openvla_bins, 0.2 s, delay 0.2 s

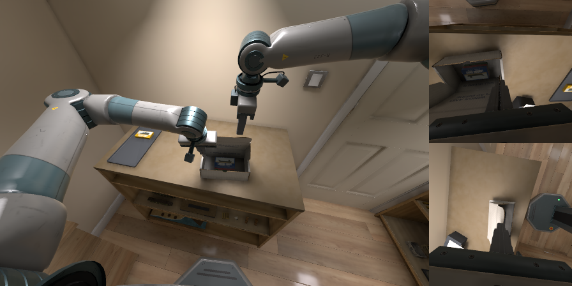R 94 -45 528, 1 60 80, -14 79 -59, 0. L -51 37 632, 4 36 93, -100 -3 5, 2. Base. Camera 618, 0 -71 -71

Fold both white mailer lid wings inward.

128 128 128 128 128 128 0 128 128 128 128 128 128 0 128 128 128
